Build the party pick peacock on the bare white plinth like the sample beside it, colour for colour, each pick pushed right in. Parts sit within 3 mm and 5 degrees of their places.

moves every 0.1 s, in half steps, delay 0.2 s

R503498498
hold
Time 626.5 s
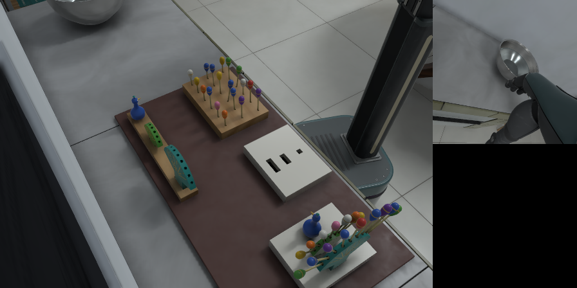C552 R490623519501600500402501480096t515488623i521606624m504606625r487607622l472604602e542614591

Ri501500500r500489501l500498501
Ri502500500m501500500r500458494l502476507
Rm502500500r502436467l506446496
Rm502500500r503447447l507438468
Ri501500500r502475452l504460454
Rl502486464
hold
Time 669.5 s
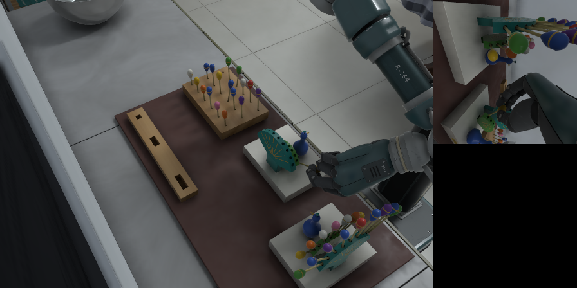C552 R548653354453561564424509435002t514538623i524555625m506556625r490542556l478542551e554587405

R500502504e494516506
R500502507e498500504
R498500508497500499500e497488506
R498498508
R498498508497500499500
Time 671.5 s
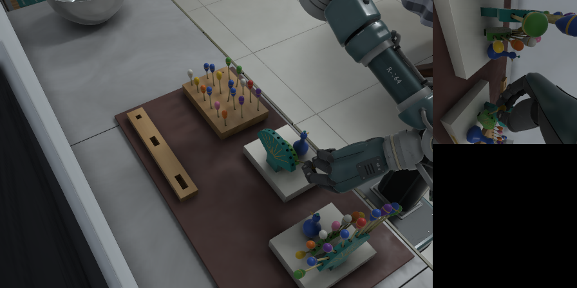C552 R547654356451558565424509436002t515538624i524555625m506556625r490542556l478542551e552591408

R500506504506500503500e501524497
R499504505e497518502
hold
hold
R499502505
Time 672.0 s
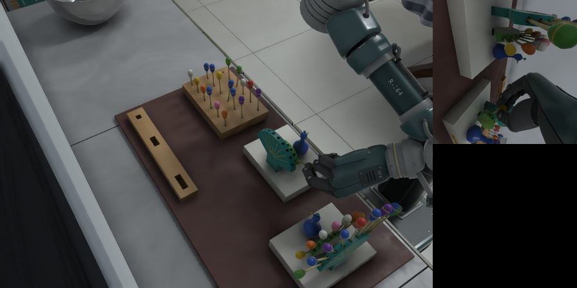C552 R547656356449553568424510435002t515538624i524555625m506556625r490542556l478542551e553596406

hold
R500502507
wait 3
R497498506496502498500
R494496510492502493500
R494498510492502493500
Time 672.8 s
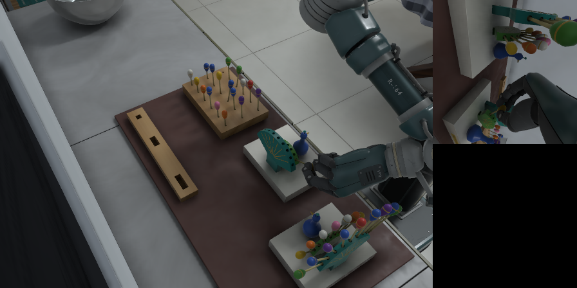C552 R547656357449553568424510435002t515538624i524555625m506556625r490542556l478542551e553597406

R496500509493502495500
R497502506496502498500
hold
R499504505
hold
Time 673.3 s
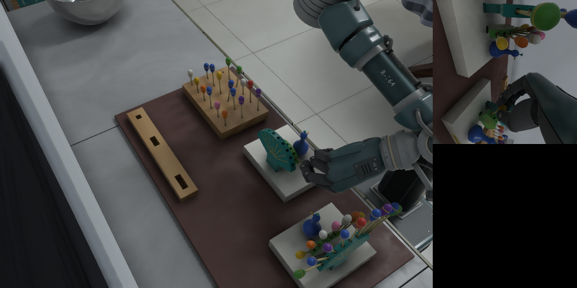C552 R546655358452559565424510436002t515538624i524555625m506556625r490542556l478542551e550596410

hold
R499502505
hold
R499504505
R500504504503500501500
R501504502504500502500
R503504501504500502500
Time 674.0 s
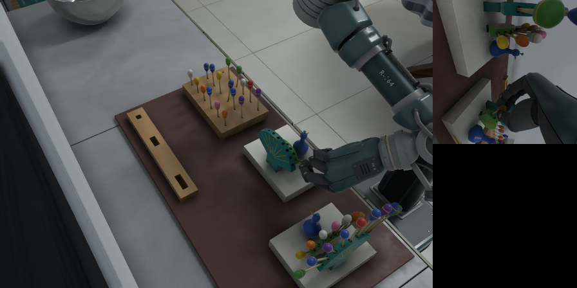C552 R546656358453559566424510436002t515538624i524555625m506556625r490542556l478542551e550597410

R503504501504500502500
hold
R501502502
hold
hold
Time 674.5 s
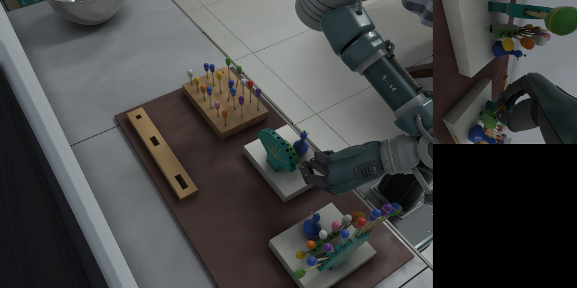C552 R546656358452556567424510436002t515538624i524555625m506556625r490542556l478542551e551597408

R501502502
Rt501510496i498493497m500495498
R503502501t500504499i499498499m500498499
Rt500499500i500501500m500501500
Rt500499500i500501500
Rt500498500i500502500m500502500
Rt500498500i500502500m500503500
R503498501t500496500i500504500m500505500
R503496498
